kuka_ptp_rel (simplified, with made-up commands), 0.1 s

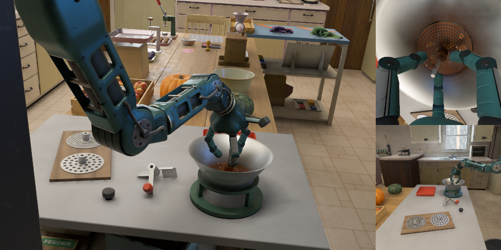R joints 16 21 79 -14 -49 -158, 588 -170 937, 21 -7 -98, -82 53 -21, 44, tips 0 -31 152, 27 16 152, -26 15 152. Torso joints 809. Base. Camera -359 -354 1430, 87 28 -40, 33 -94 5

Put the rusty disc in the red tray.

PTP_REL {A1 0.00, A2 0.18, A3 -2.69, A4 -0.73, A5 2.43, A6 0.99}
GRIP(37.3)
SET_thumb({thumb_x 0.0, thumb_y 1.4, thumb_z 0.0})
SET_index({index_x -1.1, index_y -0.9, index_z 0.0})
SET_middle({middle_x 1.1, middle_y -0.6, middle_z 0.0})
